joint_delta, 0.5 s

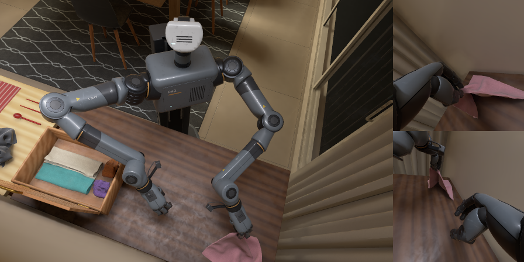R joints 89 100 -110 137 54 -27 72, 505 -207 1001, -4 29 -96, 99 16 0, 34, tips 16 22 123, 26 72 124, 6 72 124, -15 72 121. L joints 71 35 -78 85 26 -75 93, 717 49 987, 24 6 -97, -93 -27 -25, 0, tips 18 -43 121, 25 -60 125, 6 -59 124, -13 -53 121. Torso joints 682. Base. Camera 721 -223 2074, -41 21 -89, 31 95 8

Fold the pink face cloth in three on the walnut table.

R477522503497487550561499t500500500i500500500m500500500r500500500 L529550534606532425488500t503478489i498520492m500509496r500500500 B500500500
